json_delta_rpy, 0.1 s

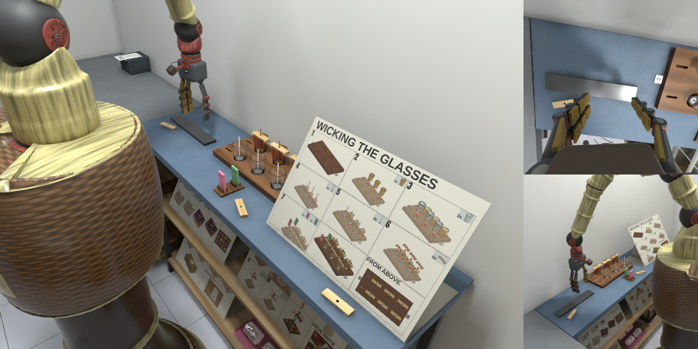R 569 171 98, 0 -1 -100, -7 -100 1, 85. Camera -273 -730 666, 66 49 -57, 60 -80 1

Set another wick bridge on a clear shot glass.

{"arm": {"position": {"x": -2.8, "y": 21.9, "z": -4.9}, "rotation": {"roll": -0.1, "pitch": 0.1, "yaw": 1.3}}}
